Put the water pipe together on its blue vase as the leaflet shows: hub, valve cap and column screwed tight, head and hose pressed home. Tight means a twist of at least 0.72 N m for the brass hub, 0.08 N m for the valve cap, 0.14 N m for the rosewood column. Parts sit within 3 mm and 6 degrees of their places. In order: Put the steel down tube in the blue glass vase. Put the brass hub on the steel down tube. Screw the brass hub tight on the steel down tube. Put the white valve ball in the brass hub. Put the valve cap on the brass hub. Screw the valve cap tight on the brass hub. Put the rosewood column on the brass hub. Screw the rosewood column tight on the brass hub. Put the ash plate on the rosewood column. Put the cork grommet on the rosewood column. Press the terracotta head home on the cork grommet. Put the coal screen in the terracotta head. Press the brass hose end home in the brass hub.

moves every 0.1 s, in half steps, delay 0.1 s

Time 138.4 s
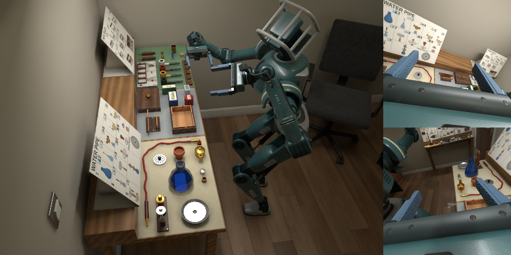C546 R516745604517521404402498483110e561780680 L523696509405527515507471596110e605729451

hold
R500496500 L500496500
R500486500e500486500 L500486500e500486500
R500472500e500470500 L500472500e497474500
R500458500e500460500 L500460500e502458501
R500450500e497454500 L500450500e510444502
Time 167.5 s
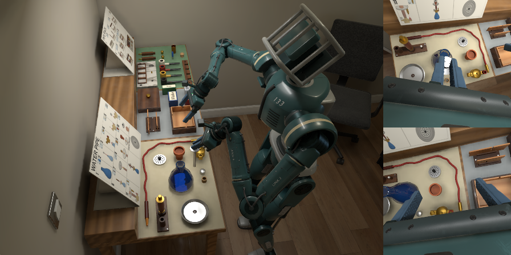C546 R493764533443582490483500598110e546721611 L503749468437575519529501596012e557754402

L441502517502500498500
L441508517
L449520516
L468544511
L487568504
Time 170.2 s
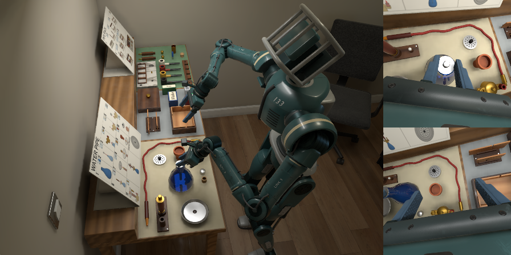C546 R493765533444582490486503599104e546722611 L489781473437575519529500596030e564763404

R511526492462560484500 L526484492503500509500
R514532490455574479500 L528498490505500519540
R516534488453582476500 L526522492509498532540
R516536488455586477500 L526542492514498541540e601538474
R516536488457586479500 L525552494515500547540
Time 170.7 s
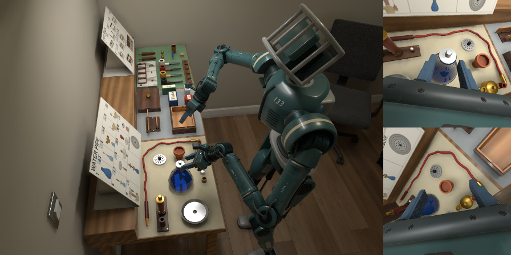C546 R497772531453588492549534580086e544728608 L495782470425562522528500596048e573765398

R516534488459588479500 L523552494514500549540
R518534489459590479500 L523548494514498549540
R516534488463592480500 L521540493512500540532
R516534490465592480500 L518528499508500528500
R516534488467594481500 L508516499504500515500
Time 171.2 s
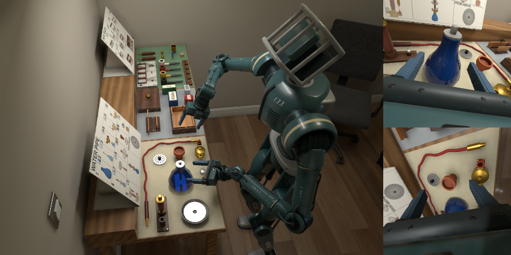C546 R501781527464593494593536502086e544739602 L502794469407525528528500596093e603775399

R518536489471594479500e504538476 L502506498
R518536489473594479500e504536474
R516534488475596482500
R516534488477596482500 L500500500
R518534489480598483500
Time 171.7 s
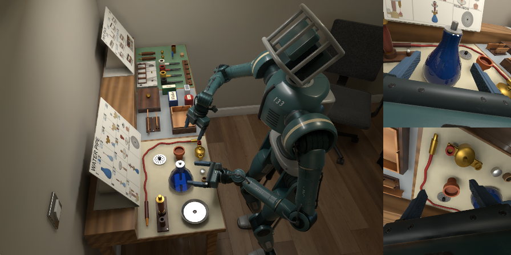C546 R506791524477597496560511421086e546750596 L503796469406521528528500596102e609777402

R518534489482598483500
R516534488484598483500
R516534488488598484500
R518534489492598485500
R518532489494596485500
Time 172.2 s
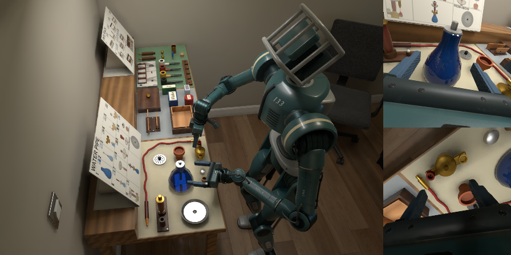C546 R510799521489599498482496402086e551762587 L503796469406521528528500596102e609777402

R516532490496592485500e515526472
R513526492498576489500e504510486
R507516493499552494500e503506492
R505510495499528496500
R502504498
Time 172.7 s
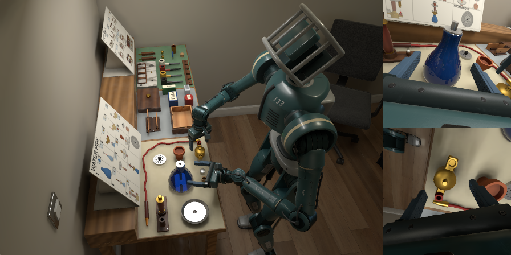C546 R514806519500600500419500442086e554769580 L503796469406521528528500596102e608777402

R500500500500502500500
hold
hold
R504510501 L489502504
R506524501500502500500 L476506508
R506540501500504500500 L464510512
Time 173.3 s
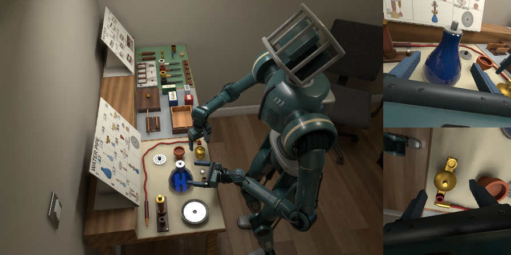C546 R514807519500600500417500444086e555769579 L502796469406521528528500596102e608777403

R502548500 L453512515
R502546500 L449512516
R500538500 L451510514
R500524500 L460508512
R500512500 L468508509
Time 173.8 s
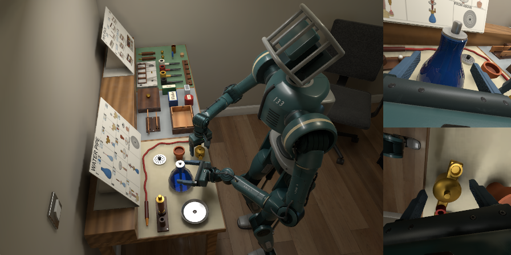C546 R515818519500600500416500445086e559771579 L490799473406521528528500596102e598779409

R500506500 L479506507
L489502504
L496500501
hold
hold
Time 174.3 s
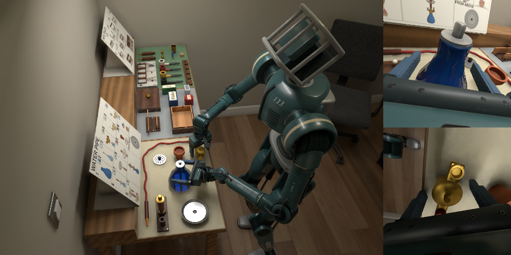C546 R515820519500600500416500445086e559772579 L484800474406521528528500596102e593780412

R500500500500500500460 L500500500500500500460
R500500500500500500460 L500500498500500500460
R500500500500500500460 L500500498500500500460
R500500500500500500460 L500500500500500500460
R500500500500500500460 L500500500500500500460
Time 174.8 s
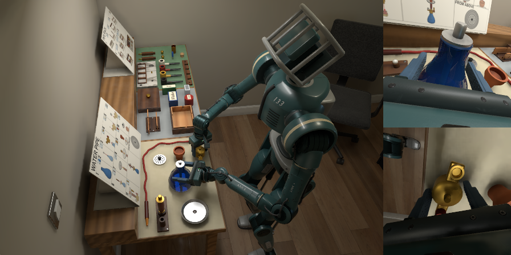C546 R515820519500600500416500445059e559772579 L484800474406521528528500596076e593780411

R500500500500500500460 L500500500500500500490
R500500500500500500490 L500504500500500500490
R500500500500500500490 L500504500500500500490
R500500500500500500490 L500504500498500498490
hold
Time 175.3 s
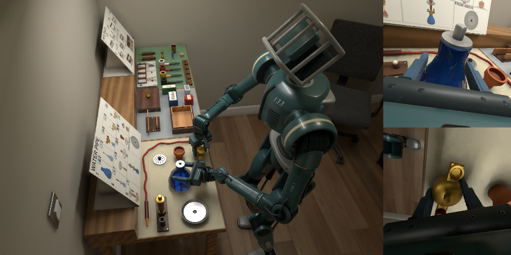C546 R515820519500600500416500445054e559772579 L484800474406521528528500596073e593780412

L500506500500500500500
hold
hold
R500488500
R500476500500498500500 L500508500
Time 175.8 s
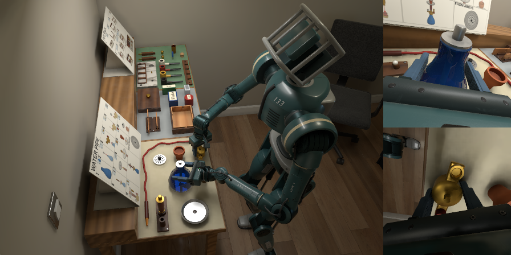C546 R515820519500600500416500445054e559772579 L484799474406521528528500596073e593780412

R496462497500484500500 L500510500
R493454491500466500500 L500512500
R490458484500442500500
R487466480502422500500 L500514500
R487472480502410500500
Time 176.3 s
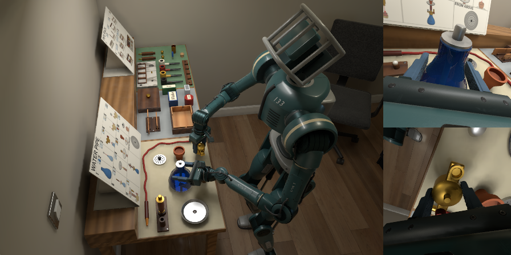C546 R514810516500600500439500421054e554769579 L484799474406520528528500596073e593780412

R487474478500406500500e455464501
R487474478500404500500
R487474480500404500500
R489476478500404500500
R489476480502404500500
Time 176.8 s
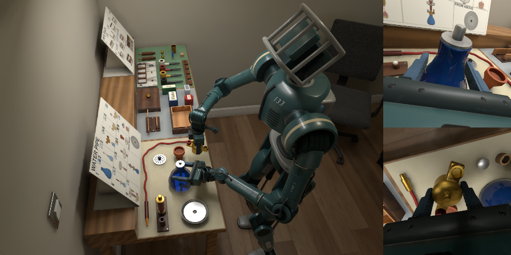C546 R511803511500600500523500403054e543760579 L484799474406520528528500596073e594780412

R491476478502404500500
R491476478500404500500
R491476478500404500500
R491476480500404502500
R491476480502404502500
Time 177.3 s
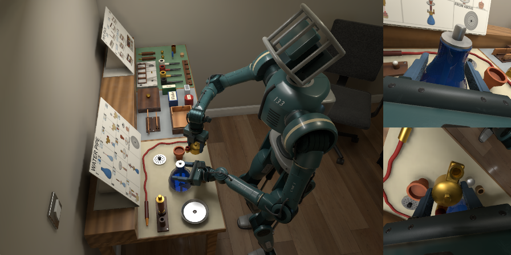C546 R509797505500600500591500458054e534752576 L484799474406520528528500596073e594780412

R491476478502402500500
R492476476502402500500
R492476476500404500500
R490474476500404500500
R490474476500404502500
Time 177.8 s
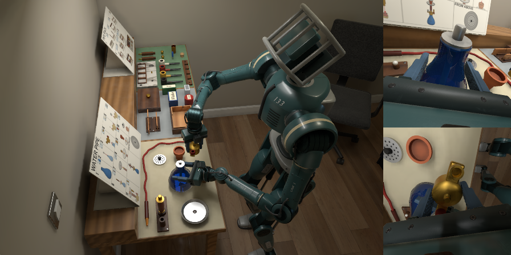C546 R507791499500600500589500545054e528743572 L484799474406520528528500596073e594780412

R490472474502404502500
R490472474502404502500
R488470472500402500500
R486470471500402500500
R487468470500404502500
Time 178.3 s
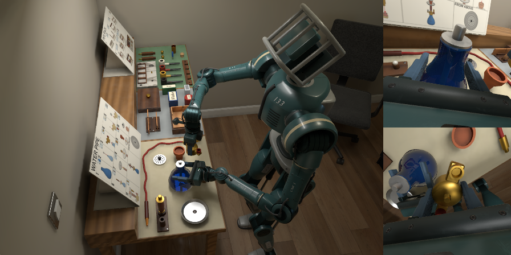C546 R505784493500600500528500596054e522735566 L484799474406520528528500596073e594780412

R487468470502406502500
R487468468502408500500
R487468470500416500500
R489476478500438502500
R492486487500462502500
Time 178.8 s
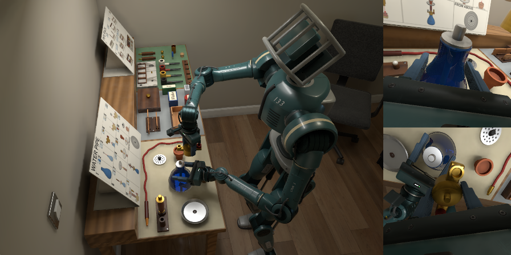C546 R501775484500600500441500581054e518727558 L484799474406520528528500596073e594780412

R495494493500482500500
hold
hold
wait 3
R498502502
hold
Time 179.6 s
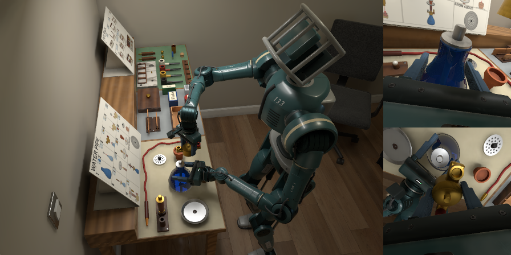C546 R500774483500600500432500573054e518725556 L484799474406520528528500596073e594780412

hold
hold
R489502490
R481504481
R472508469
R465510464502500500500
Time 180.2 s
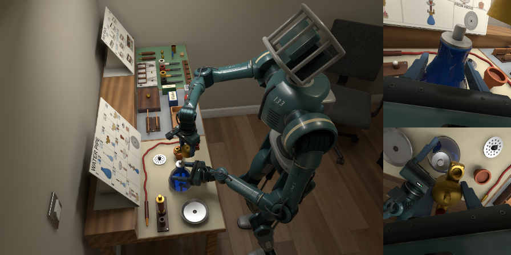C546 R498774481500600500432500573054e518725553 L484799474406520528528500596073e594780412

R467514466
R472516473
R482522485
R493524495
R498524500
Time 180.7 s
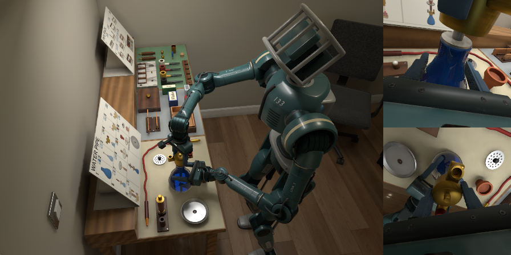C546 R491779473500600501432499573054e518726543 L484799474406520528528500596073e594780412

R498520500
R498518500
R500516500
R500512500
R498506500
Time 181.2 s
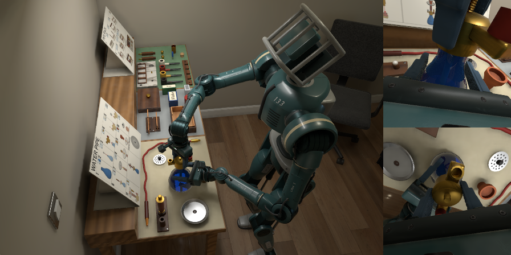C546 R491784473500600501432499573054e519728543 L484799474406520528528500596073e594780412

hold
R498506500
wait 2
R498506500498550500500e500502502
R498504500498598500500
R498504500498618500500
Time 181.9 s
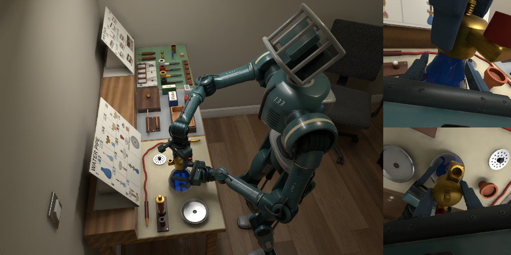C546 R491785473499600501442499582054e519728542 L484799474406520528528500596073e594780412

R498504500496622499500
R498504500496622499500
R498504500496622499500e504514501
R498504500496622499500
R498506500496620501500
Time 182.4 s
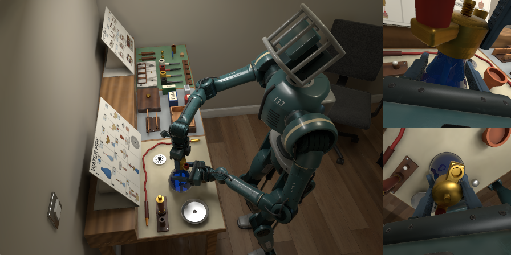C546 R491785473500600502547498588054e520732541 L484799474406520528528500596073e594780412

R498506500496620501500
R498506500496622501500
R498506500495622503500
R496506499497620504500
R496506501498620502500e508520499
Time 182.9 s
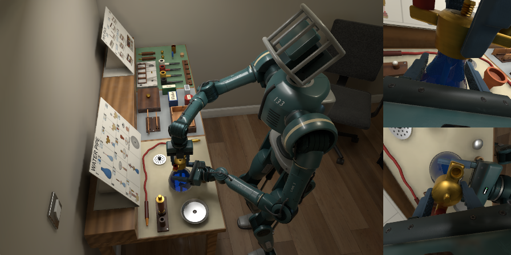C546 R491785473501600501600499508054e522737540 L484799474406520528528500596073e594780412

R498506502498622502500
R498506502500622502500
R498506502500622500500
R498506502500622500500
R498506502500620500500e513520494
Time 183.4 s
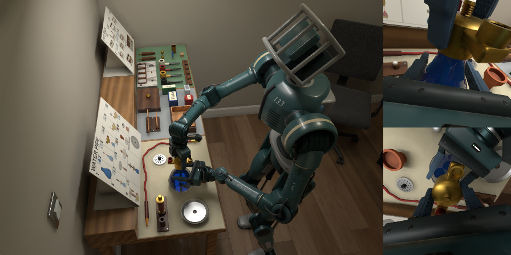C546 R491785473500600501542500409054e525742538 L484799474406520528528500596073e594780412

R497506504498620500500
R497506504498622500500
R497506504498622500500
R497506504498622502500
R497506504498622502500e518524487
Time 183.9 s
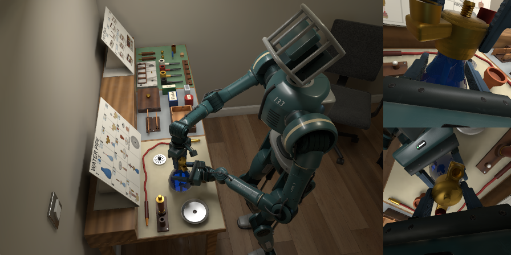C546 R491785473500600501437501422054e529748535 L484799474406520528529500596072e593780412

R497506504498614502500
R497506504498572502500
hold
R497506504500506502500
hold
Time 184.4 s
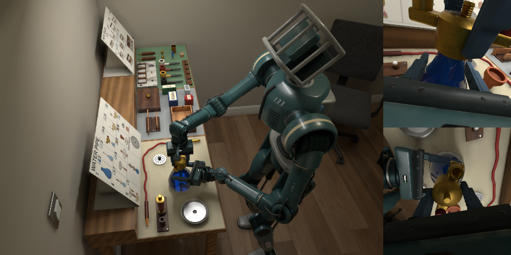C546 R491785473501600501401501487054e532752531 L484799474406520528529500596072e593780412

hold
R498500500500500500500
hold
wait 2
R498502500500500500519
hold
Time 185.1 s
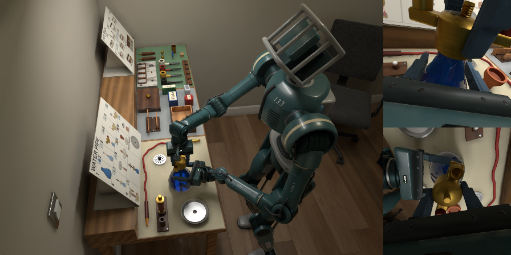C546 R491785473501600501401501487055e532752531 L484799474406520528529500596072e593780412

hold
hold
R500498502
R500480502
R499456504500500502500
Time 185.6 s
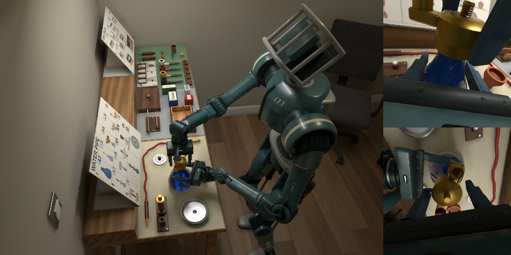C546 R491784473500600501401501487073e532752531 L484799474406520528529500596072e593780412

R498452502500494502500e483478505
R498464500500482500500e477470515
R498482498500446500500e464454533
R498492498500406500500e454432549
R498500502500386498500e459430544
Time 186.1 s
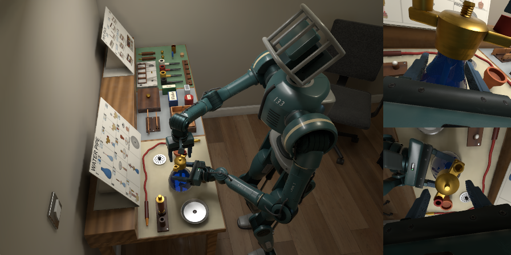C546 R491775473499600501408499460073e527744534 L484799474406520528529500596072e593780412

R498502502500382498500
R498502500500382500500
R498500498502382500500
R498500500502382500500e491476507
R498500500502382500500
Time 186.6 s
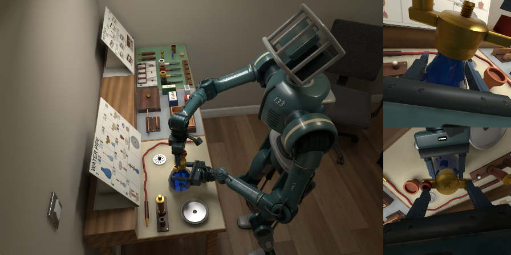C546 R491775473500600501494501400073e521733541 L484799474406520528529500596072e593780412

R498502500500382500500
R498502500500382500500
R498502500502382500500
R500500500502382500500
R500500498502382500500e495482503
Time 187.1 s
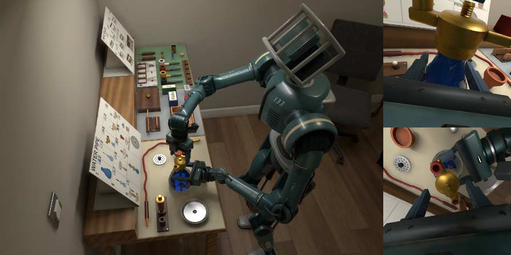C546 R491775473500600500581501441073e519729542 L484799474406520528529500596072e593780412

R498502500502386500500
R496514499500422500500
R498532500500468500500
R500548502
R498550500
